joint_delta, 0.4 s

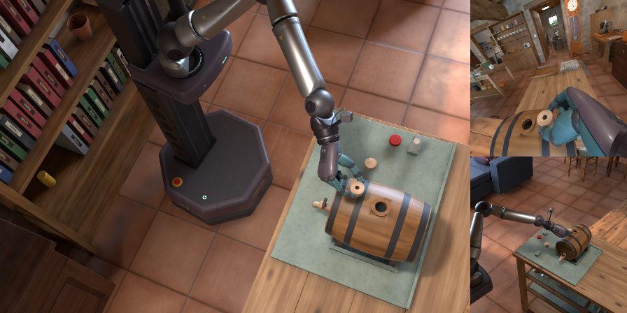R joints -34 59 -64 85 18 12 105, 743 -149 281, 80 -3 -60, -3 -100 0, 18, tips 15 24 125, 15 68 125, 6 45 62, -10 42 56, -22 41 51. Torso joints 753. Base. Camera 892 -639 1547, -34 29 -90, 84 53 -14

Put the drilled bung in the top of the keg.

R507501507487502501498485t501520495i503481494m500499501r500500500l500500500 B500500500
